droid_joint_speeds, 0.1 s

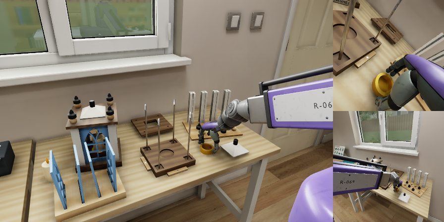R joints 7 62 62 24 -28 -36, 630 -18 30, 0 1 -100, 98 20 0, 63, tips 16 9 122, 23 87 123, 6 86 123, -8 31 78, -18 32 71. Torso joints 708. Base. Camera 20 427 550, 82 -35 -44, -38 -92 1

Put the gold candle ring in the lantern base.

[0.00, -0.02, 0.008, 0.02, 0.02, -0.02, 0.40, 0.000, 0.000, 0.000, 0.000, -0.022, 0.000, 0.000, -0.021, 0.000, 0.000, 0.000, 0.000, 0.000, 0.000, 0.000, 0.000, 0.000, 0.000, 0.00]
